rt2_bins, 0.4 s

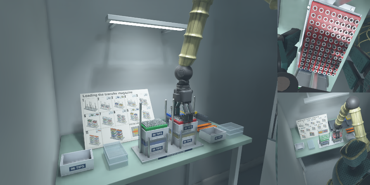R 547 -321 151, 0 -2 -100, -91 41 -1, 88. Base. Camera 216 389 423, 65 -74 -18, -75 -66 0

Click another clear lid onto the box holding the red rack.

0 117 106 174 129 128 128 31 128 128 128
